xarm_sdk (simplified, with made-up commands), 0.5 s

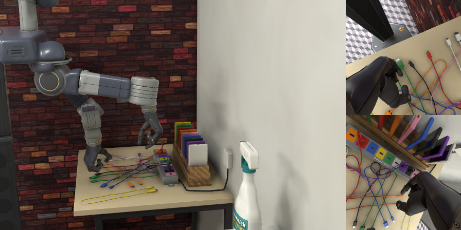R 432 -60 143, -54 9 -84, 78 -31 -54, 9, tips 15 30 125, 15 64 126, 7 43 74, -10 40 66, -22 39 60. L 279 -11 53, 68 20 -71, 73 -12 67, 13, tips 17 -27 106, 17 -67 108, 7 -43 74, -10 -40 67, -21 -39 60. Base. Camera -71 -1752 739, 34 91 -26, 94 -35 -1
right.set_servo_cartesian([431.8, -59.5, 143.1, -147.1, 5.8, 71.9])
right.set_gripper_position(81)
right.move_thumb(15.1, 29.5, 124.5)
right.move_index(15.3, 64.1, 125.8)
right.move_middle(6.6, 43.3, 73.9)
right.move_ring(-9.8, 40.4, 66.2)
right.move_little(-21.6, 39.3, 59.7)
left.set_servo_cartesian([278.7, -10.7, 53.4, 136.5, -13.0, 92.7])
left.set_gripper_position(119)
left.move_thumb(16.9, -26.8, 106.3)
left.move_index(17.1, -67.1, 108.2)
left.move_middle(6.6, -43.4, 73.6)
left.move_ring(-9.8, -39.9, 66.5)
left.move_little(-21.4, -39.1, 59.9)
base.move(0.0, 0.0, 0.0)

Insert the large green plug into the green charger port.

right.set_servo_cartesian([431.9, -59.5, 143.3, -147.1, 5.8, 71.8])
right.set_gripper_position(84)
right.move_thumb(14.8, 29.2, 125.0)
right.move_index(15.2, 63.9, 125.8)
right.move_middle(5.7, 42.8, 73.7)
right.move_ring(-9.8, 40.4, 66.3)
right.move_little(-21.5, 38.6, 59.6)
left.set_servo_cartesian([257.9, -10.5, 50.6, 151.8, -21.1, 63.1])
left.set_gripper_position(115)
left.move_thumb(16.9, -26.7, 106.3)
left.move_index(16.8, -67.2, 108.2)
left.move_middle(6.6, -44.1, 73.2)
left.move_ring(-10.7, -39.9, 66.0)
left.move_little(-21.0, -39.9, 59.5)
base.move(-0.2, -0.2, 0.0)
